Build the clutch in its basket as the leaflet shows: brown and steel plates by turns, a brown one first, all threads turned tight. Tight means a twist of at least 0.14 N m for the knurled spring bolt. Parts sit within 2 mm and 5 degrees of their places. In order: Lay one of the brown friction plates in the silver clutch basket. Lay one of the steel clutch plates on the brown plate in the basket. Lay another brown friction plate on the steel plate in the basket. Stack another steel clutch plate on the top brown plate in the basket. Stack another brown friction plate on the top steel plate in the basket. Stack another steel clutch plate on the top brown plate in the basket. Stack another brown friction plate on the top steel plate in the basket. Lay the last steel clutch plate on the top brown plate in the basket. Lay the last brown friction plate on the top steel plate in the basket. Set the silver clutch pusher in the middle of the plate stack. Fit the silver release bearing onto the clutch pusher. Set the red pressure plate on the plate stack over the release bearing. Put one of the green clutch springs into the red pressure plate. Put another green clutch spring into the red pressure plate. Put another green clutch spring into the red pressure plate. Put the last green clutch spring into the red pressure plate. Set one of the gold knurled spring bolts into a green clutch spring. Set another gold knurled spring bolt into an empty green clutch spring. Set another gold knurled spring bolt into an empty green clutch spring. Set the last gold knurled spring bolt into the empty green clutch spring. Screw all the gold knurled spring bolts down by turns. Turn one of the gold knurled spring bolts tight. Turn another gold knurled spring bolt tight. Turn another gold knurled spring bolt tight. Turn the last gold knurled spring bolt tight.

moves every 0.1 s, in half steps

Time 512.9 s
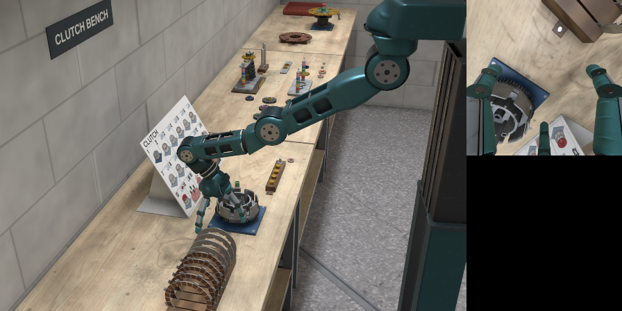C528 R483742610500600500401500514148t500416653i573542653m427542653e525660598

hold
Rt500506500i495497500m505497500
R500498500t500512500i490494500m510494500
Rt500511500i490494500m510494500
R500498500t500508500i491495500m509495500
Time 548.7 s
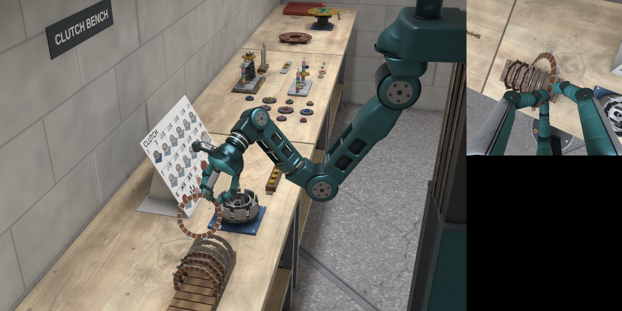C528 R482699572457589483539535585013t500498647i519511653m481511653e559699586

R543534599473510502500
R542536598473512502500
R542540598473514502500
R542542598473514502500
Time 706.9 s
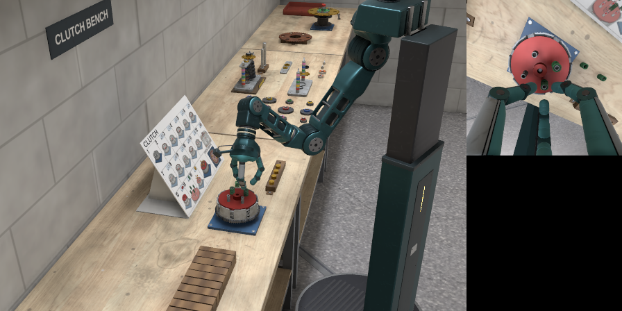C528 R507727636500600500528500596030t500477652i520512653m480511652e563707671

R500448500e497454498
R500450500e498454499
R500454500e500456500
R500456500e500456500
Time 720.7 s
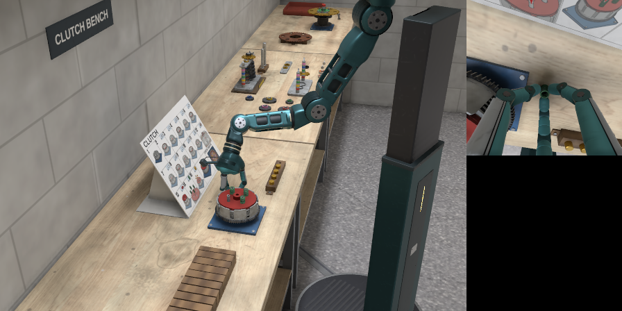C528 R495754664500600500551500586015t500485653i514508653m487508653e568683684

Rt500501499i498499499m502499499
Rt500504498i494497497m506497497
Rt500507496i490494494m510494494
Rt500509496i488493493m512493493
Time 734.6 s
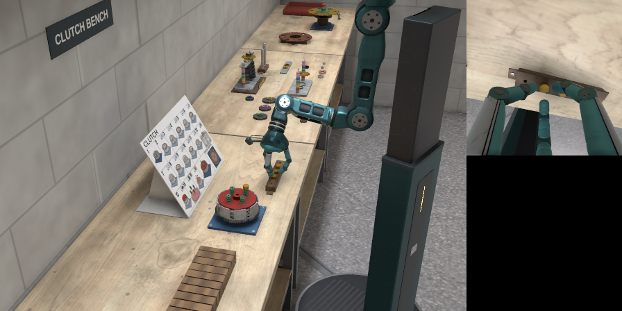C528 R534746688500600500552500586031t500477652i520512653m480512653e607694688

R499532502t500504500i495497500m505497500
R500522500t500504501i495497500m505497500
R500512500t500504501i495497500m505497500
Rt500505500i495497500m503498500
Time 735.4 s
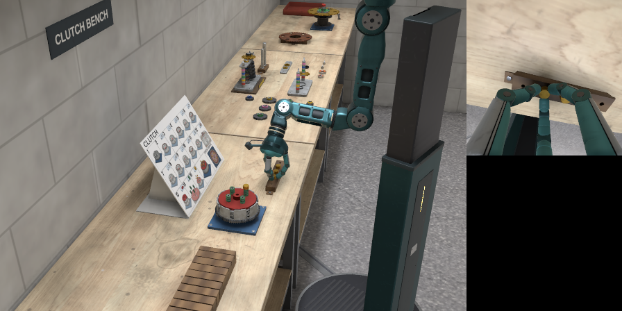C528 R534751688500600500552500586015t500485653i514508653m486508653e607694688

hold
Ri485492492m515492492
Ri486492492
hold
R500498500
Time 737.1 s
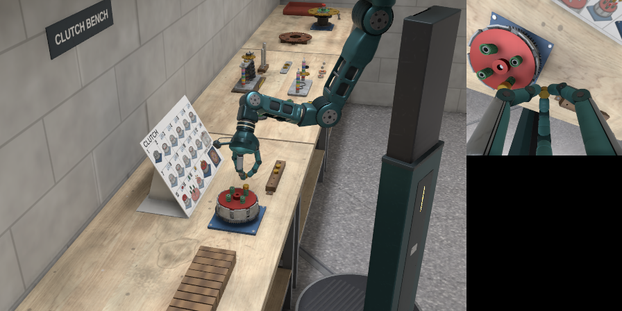C528 R505728652500600500534500594015t500485652i513508652m486508652e576687682

R438460422500488500500i485493492m515493492
R451470433499488502500i485493492m515493492
R471496456i485493492m515493492
R489518481i485493492m515493492
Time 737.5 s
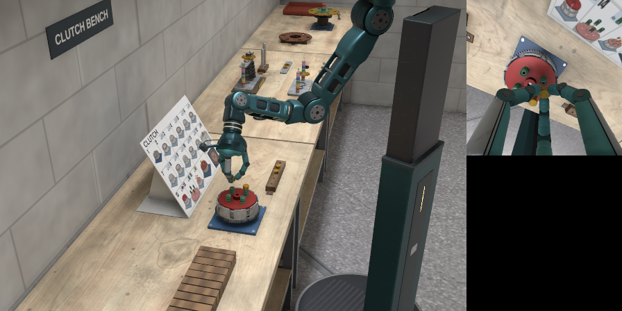C528 R496724640500600500528500596015t500485652i513508652m486508652e564680675

R498520496500500500500i485493492m515493492
Ri485493492m515493492
R499500502t500510495i485493492m515493492
Ri485493492m515493492
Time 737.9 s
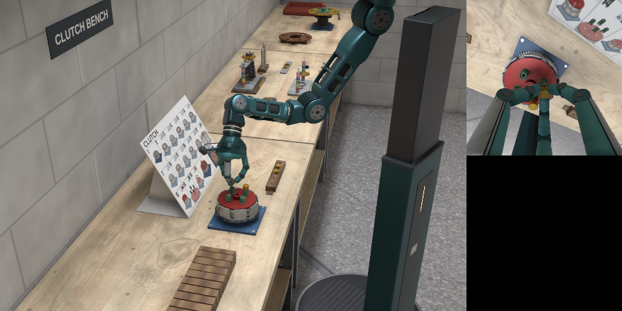C528 R496727640500600500528500596015t500485652i513508652m486508652e563679674

Ri485493492m515493492
Ri485493492m515493492
Ri485493492m515493492
Ri485494492m516493492
Ri485494492m516493492
Ri484494492m516494492
Ri484494492m515494492
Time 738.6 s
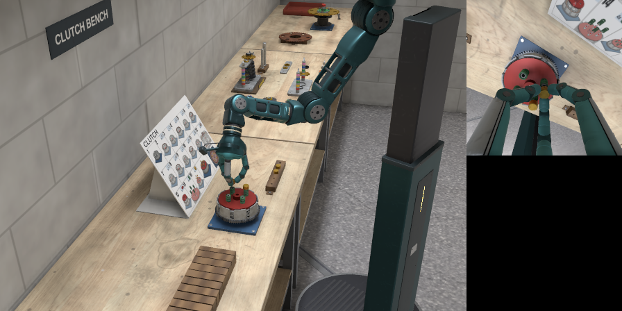C528 R496727640500600500528500596015t500485652i513508652m486508652e564679674

R500506500i484494492m515494492
R500512500i484494492m516494492
R500518500i484494492m516494492
R500516500i484494492m516494492
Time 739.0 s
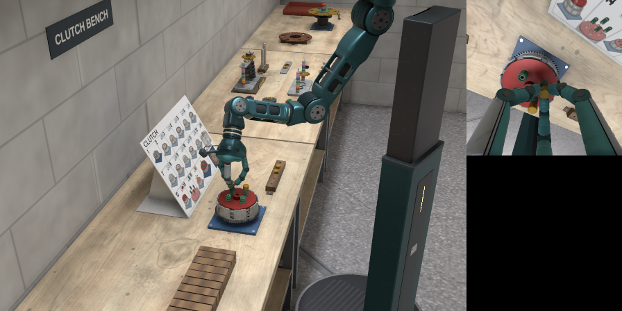C528 R496729640500600500528500596015t500485652i513508652m486508652e564680674

R500510500i484494492m516494492
R500504500i484494492m516494492
Ri484494492m516494492
Ri484494492m516494492
Ri484494492m516494492
Ri484494492m516494492
Ri484494492m516494492
Ri484494492m516494492
Rt500507497i488496495m512496495
R500502500t500502499i496499498m504498498
R500500500t500499500i501500500m499500500
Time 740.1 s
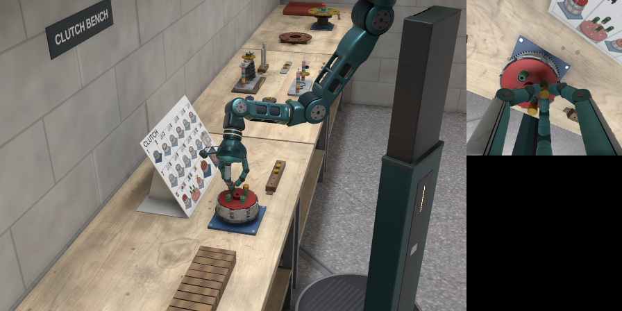C528 R496730640500600500528500596016t500484652i514508652m486508653e564680674

R500500500t500499500
R500494500t500498500i501501500m499501500
R503478507t500498500i502501500m498501500
R511462516497502501500t500495500i505503500m495503500
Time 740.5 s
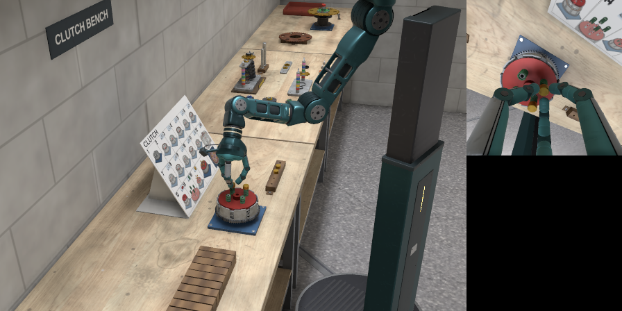C528 R496728640500600500528500596020t500482652i516509653m484509653e564680675

R530468546493506500500t500494500i506503500m494503500
R551488573491508499500t500495500
R564510589494510498500
R567524588496510500500
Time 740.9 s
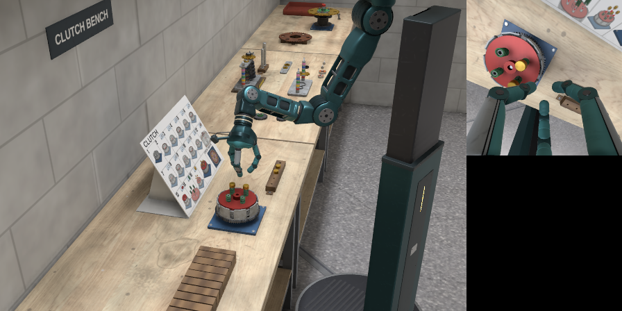C528 R505725652500600495533505594033t500476653i521512653m479512653e573686682

R565536587498510499500
R563540583501510498500
R561544582504512498500
R561544582506512499500
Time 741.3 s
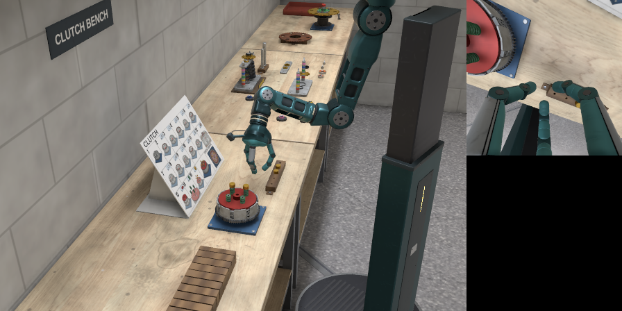C528 R519734672500600495541505591033t500475653i521512653m478512653e589691688

R559544586506512499500
R559542586506512499500
R556540583506510499500
R553536577506510499500
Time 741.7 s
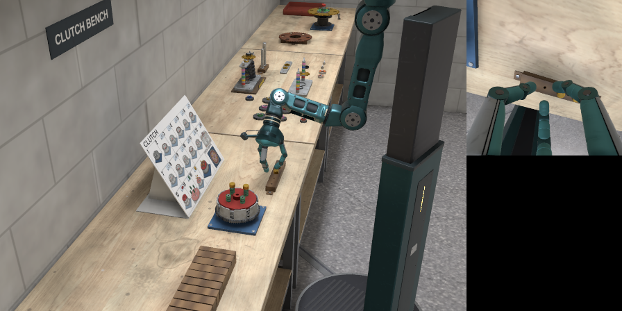C528 R531742690500600498548502588033t500475653i521512653m478512653e602693689

R544528561504508500500
R532518542503506499500
R516508522
hold
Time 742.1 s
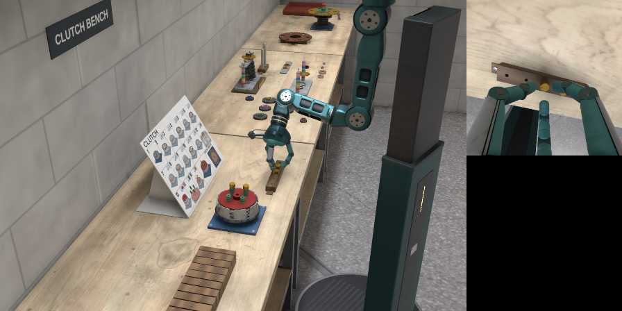C528 R537745697500600499551501586033t500475653i521512653m478512653e607694688

hold
hold
R500500500
hold
hold
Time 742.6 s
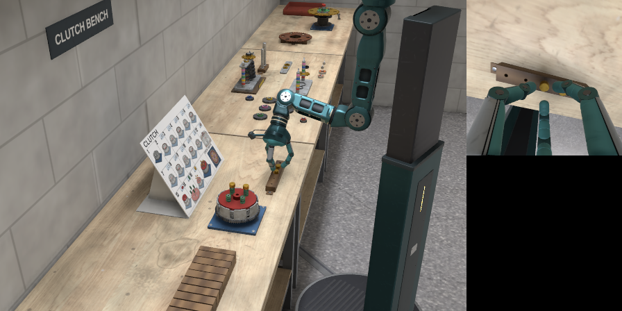C528 R537745697500600500551500586033t500475653i521512653m478512653e607694688

R500516500t500505500i495497500m505497500
R497530501
R497532501t500505500i495497500m505497500
R498522499t500505500i495497500m505497500
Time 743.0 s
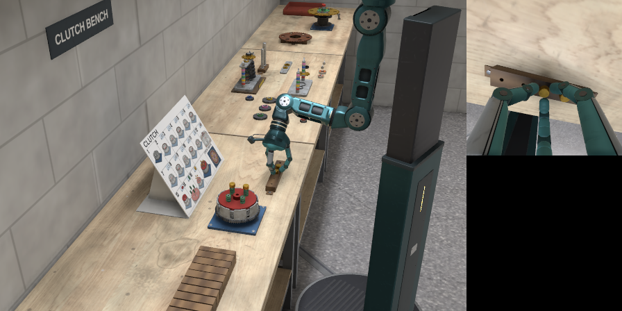C528 R536751697500600500551500586022t500481653i516509653m483510653e607694688

R500512500t500505500i495497500m505497500
Rt500505500i495497500m501499500
R500504500500502500500t500502499i497498498m503498498
Rt500506496i492496495m509495495
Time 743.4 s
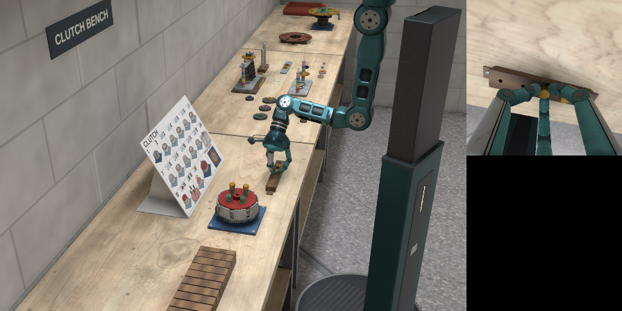C528 R536751697500600500552500586017t500484653i514508653m485509653e607694688

Rt500509495i488493493m514492493
Rt500511495i486492492m515491492
hold
Rm514492493
hold
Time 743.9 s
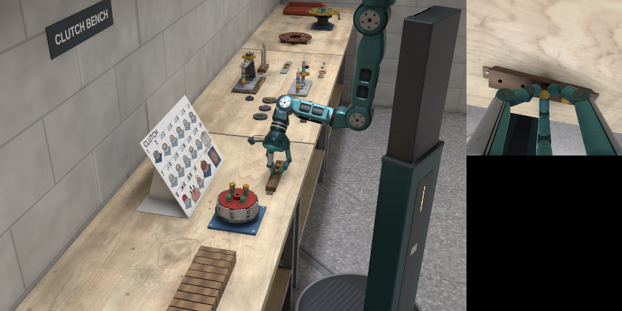C528 R536751697500600500552500586015t500485652i513508652m486508652e607694688

hold
R500484500
R498466496
R486454477498498499500
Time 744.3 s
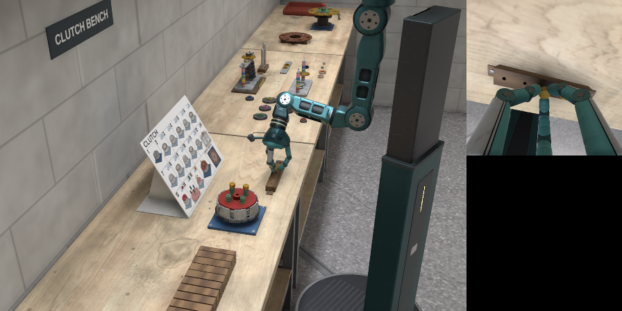C528 R536747697500600500552500586015t500485652i513508652m486508652e607694688

R474454452498498496500
R464458427499496494500
R458462414497496493500
R456462405499494494500
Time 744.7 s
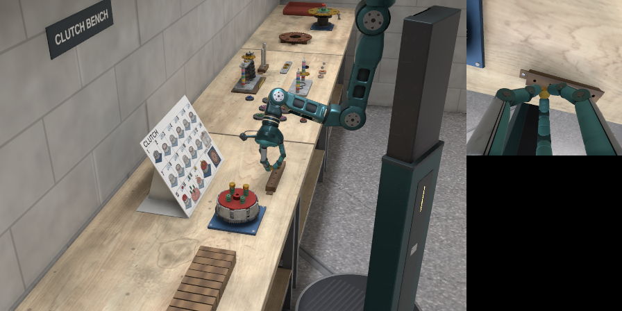C528 R529738682504600499549499587015t500485652i513508652m486508652e601693689

R458460406498496496500
R460456408499496497500
R461454409
R460454410501500498500
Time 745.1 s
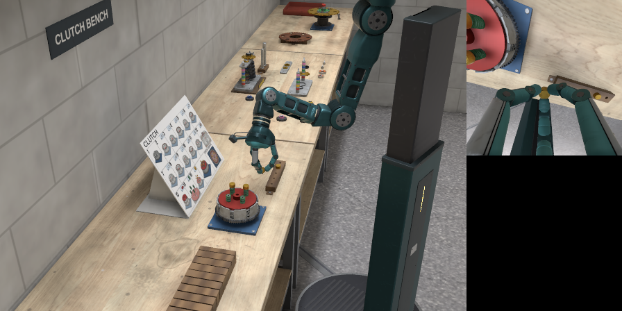C528 R521729662506600499547498588015t500485652i513508652m486508652e590691686

R458456409502502501500
R455460407501504503500
R453468406500504504500
R455476404501504506500
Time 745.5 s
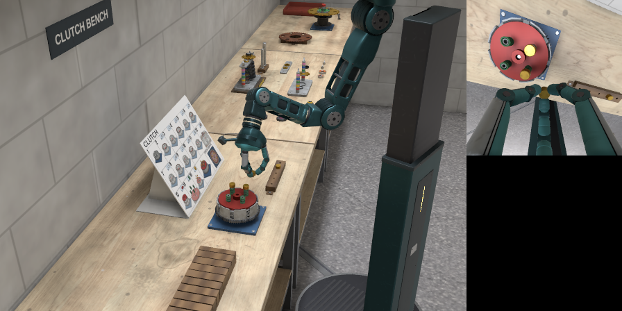C528 R512722643505600500549497587015t500485652i513508652m486508652e578687678

R456486405500504507500
R462502411498504506500
R469516426498502506500
R481526455
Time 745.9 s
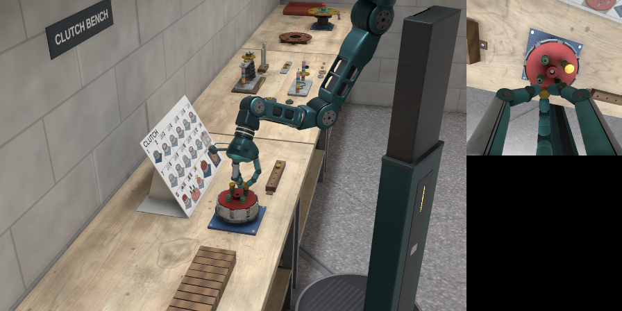C528 R504723626501600501551499586015t500485652i513508652m486508652e571682669

R493530481498502503500
R499522497
R501508503499500502500
R501500503
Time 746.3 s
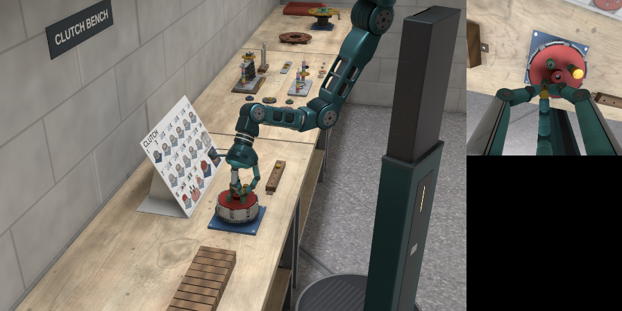C528 R504726625500600500552500586015t500485652i513508652m486508652e571682669

hold
hold
hold
hold
R500508500
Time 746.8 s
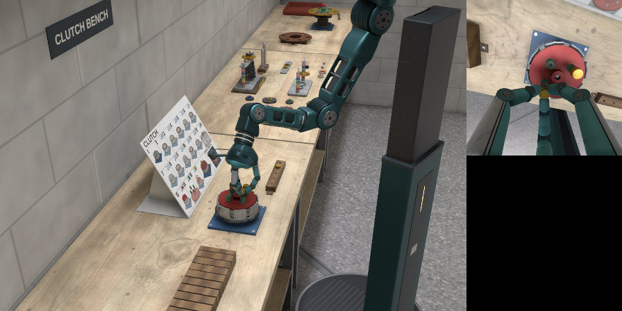C528 R504727625500600500552500586015t500485652i513508652m486508652e571683669

R501516498
R501520498
R500516500
R500510500
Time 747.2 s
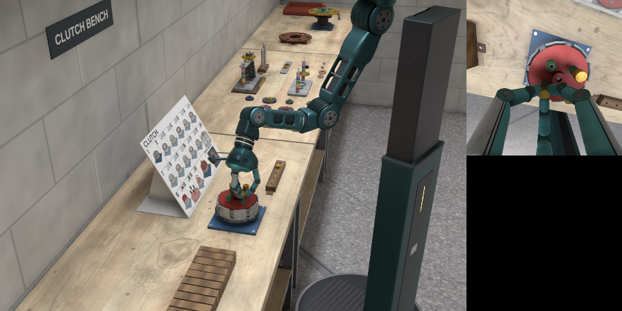C528 R504730625500600500552500586015t500485652i513508652m486508652e572683669

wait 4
Rt500505498i493496497m507496497
R500502500t500499500i499500500m501500500
R500500500i501500500m499500500
R502496501t500499500i501501500m499501500
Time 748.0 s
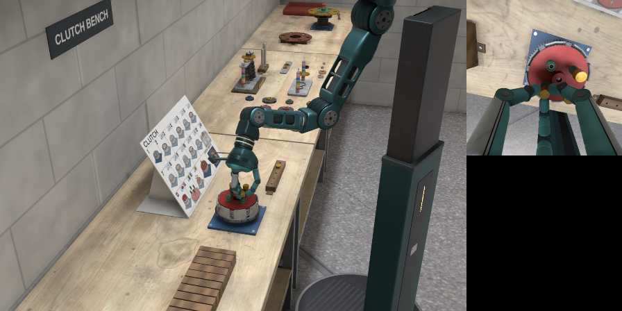C528 R504730625500600500552500586018t500483652i515509653m484509653e572683669

R501480506t500498500i502501500m498501500
R506464516497500501500t500498500m498501500
R517462547t500493500i506503500m495503500
R531476577496498500500
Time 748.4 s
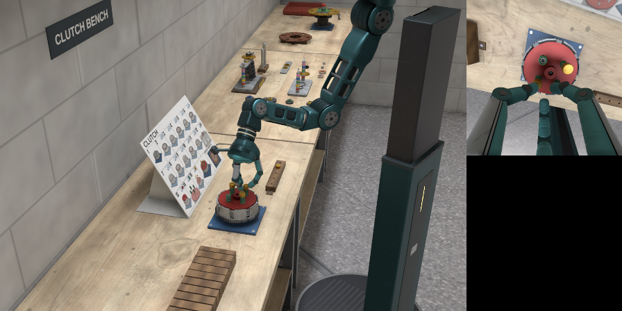C528 R506724631499600499551502586027t500478653i518511653m481511653e573684671

R538492596
R541504600498498499500
R543514599
R543520596
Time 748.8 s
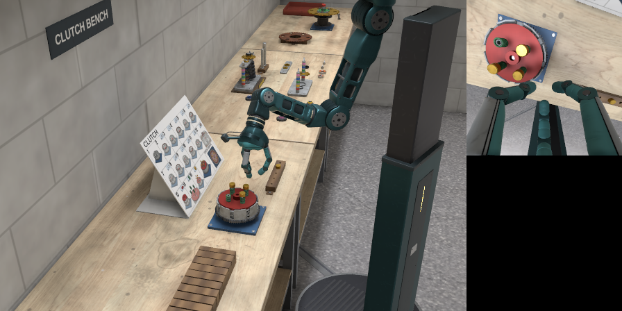C528 R513724649499600497551503586033t500475653i521512653m479512653e583689681

R544526595504500498500
R544530595
R543534592504500498500
R543536592504500498500
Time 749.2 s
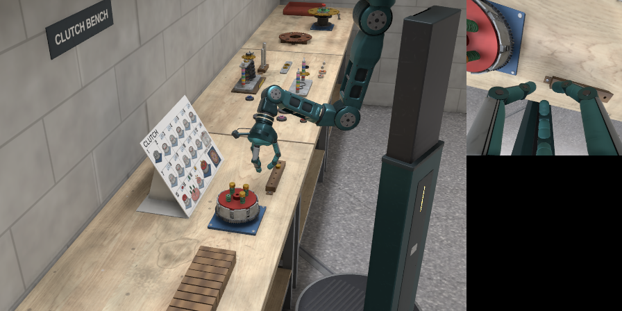C528 R523731671500600499550501586033t500475653i521512653m479512653e594692687

R542538591505500496500
R542540591505500496500
R542540591504502498500
R542538591
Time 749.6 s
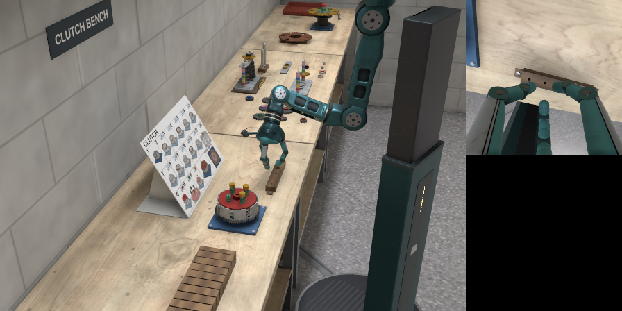C528 R532739690502600500551499586033t500475653i521512653m479512653e602693689

R538534589
R537532583501500503500
R529524566
R521514545499500502500
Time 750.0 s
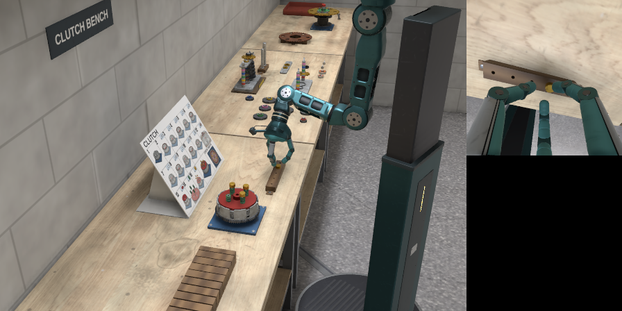C528 R539745705500600500551500586033t500475653i521512653m479512653e606694689

R511506524
hold
hold
hold
